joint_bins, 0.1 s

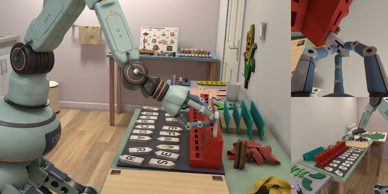R joints 29 27 110 -48 -40 30, 602 -222 887, 88 1 -47, 47 4 88, 21, tips 0 -14 144, 20 8 146, -19 7 146. Torso joints 155. Base. Camera 527 -1133 1204, -12 95 -27, 99 13 2

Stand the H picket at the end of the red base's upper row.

128 129 128 129 127 127 12 128 128 128 128 128 128 128 128 128 128 128 128 128
